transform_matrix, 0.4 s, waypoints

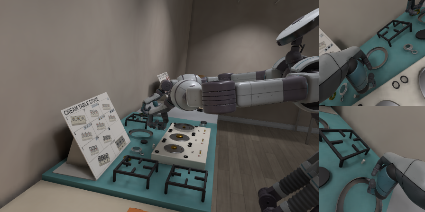R 941 -335 25, -2 -1 -100, 93 37 -2, 3, tips 24 41 133, 27 75 135, 9 54 93. L 783 61 64, -3 1 -100, -99 10 3, 3, tips 24 -41 133, 27 -75 136, 9 -54 92. Base. Camera 480 1356 532, 22 -95 -24, -97 -24 8
right matrix: -0.375 0.927 -0.021 0.941 0.927 0.375 -0.006 -0.335 0.002 -0.021 -1.000 0.025; gripper: 0.003; thumb: 0.024 0.041 0.133; index: 0.027 0.075 0.135; middle: 0.009 0.054 0.093
left matrix: -0.096 -0.995 -0.030 0.783 -0.995 0.096 0.008 0.061 -0.005 0.031 -1.000 0.064; gripper: 0.003; thumb: 0.024 -0.041 0.133; index: 0.027 -0.075 0.136; middle: 0.009 -0.054 0.092
base: 0.000 0.000 0.000

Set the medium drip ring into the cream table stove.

right matrix: -0.347 0.938 -0.017 0.943 0.938 0.347 -0.011 -0.337 -0.005 -0.020 -1.000 0.025; middle: 0.009 0.055 0.093
left matrix: -0.313 -0.950 -0.018 0.935 -0.950 0.313 0.006 0.010 0.000 0.019 -1.000 0.047; gripper: 0.004; thumb: 0.024 -0.040 0.134; index: 0.026 -0.076 0.136; middle: 0.009 -0.054 0.093
